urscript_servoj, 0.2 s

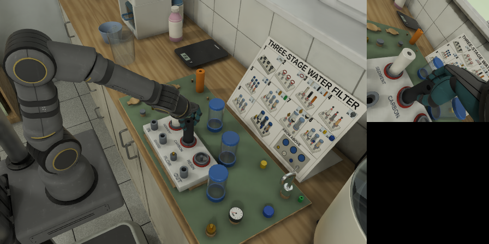R joints -18 1 -28 130 49 24 -71, 445 0 130, 0 0 -100, 94 34 0, 25, tips 13 20 104, 18 58 105, 3 57 105. Torso joints 572. Base. Camera 133 -571 822, 32 61 -72, 89 -46 -1
servoj([-0.3208, 0.0093, -0.4877, 2.2726, 0.8508, 0.4113, -1.2335])
rq_move(176)
set_thumb([0.013, 0.020, 0.104])
set_index([0.018, 0.058, 0.105])
set_middle([0.003, 0.057, 0.105])
set_torso([0.572])
set_base([0.000, 0.000, 0.0000])

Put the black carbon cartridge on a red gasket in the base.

servoj([-0.3203, 0.0103, -0.4879, 2.2745, 0.8583, 0.4096, -1.2408])
rq_move(222)
set_thumb([0.013, 0.024, 0.103])
set_index([0.018, 0.055, 0.105])
set_middle([0.003, 0.055, 0.105])
